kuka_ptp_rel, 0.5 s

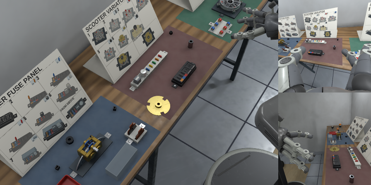R joints 16 12 -26 145 65 85 -74, 499 -32 245, 70 61 -37, 57 -79 -23, 120, tips 0 -75 176, 30 121 160, 0 68 178, -30 121 160. Torso joints 771. Camera -199 908 1253, 50 -31 -81, -52 -85 0

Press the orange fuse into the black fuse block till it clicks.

PTP_REL {A1 -13.81, A2 -7.37, A3 4.51, A4 -3.88, A5 11.68, A6 -35.04, A7 39.47}
GRIP(84.8)
SET_thumb({thumb_x 0.0, thumb_y 11.9, thumb_z 0.3})
SET_middle({middle_x 0.0, middle_y -18.1, middle_z -2.0})
